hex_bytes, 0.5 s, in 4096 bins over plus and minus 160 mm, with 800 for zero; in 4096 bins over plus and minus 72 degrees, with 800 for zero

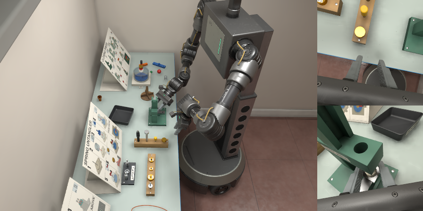R -15 1356 1324, -64 57 -52, -63 -1 77, 37. L 110 1310 1110, -35 94 0, 1 0 100, 36. Base. Camera 1404, 0 71 71, 100 -1 0

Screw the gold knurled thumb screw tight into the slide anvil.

7638036B5800800800AAF800800800800800800AD4800800800
